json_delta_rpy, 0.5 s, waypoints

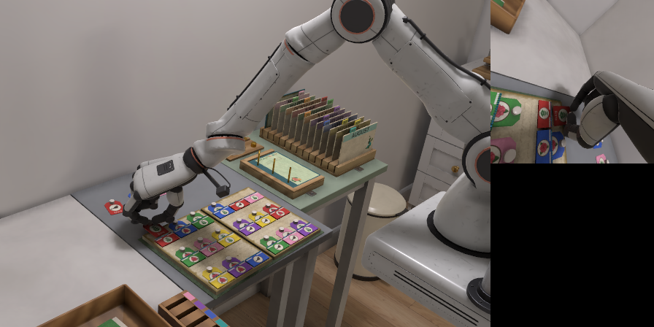R 669 334 24, 25 -1 -97, 46 88 11, 0, tips 24 52 155, 26 80 156, 10 64 90, -15 60 80, -31 60 72. Base. Camera -253 1001 825, 60 -64 -48, -69 -72 9

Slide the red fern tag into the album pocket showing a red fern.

{"arm": {"position": {"x": -5.4, "y": 1.0, "z": -3.7}, "rotation": {"roll": -4.2, "pitch": 2.1, "yaw": -3.1}, "thumb": {"thumb_x": 2.0, "thumb_y": 13.0, "thumb_z": -8.0}, "index": {"index_x": 2.0, "index_y": -10.8, "index_z": -5.7}, "middle": {"middle_x": 0.0, "middle_y": 0.0, "middle_z": -1.0}, "ring": {"ring_x": 0.0, "ring_y": 2.0, "ring_z": -1.0}, "little": {"little_x": 0.6, "little_y": 0.0, "little_z": -0.2}}, "base": {"forward": -0.1, "left": 0.0, "turn_left": 0.0}}
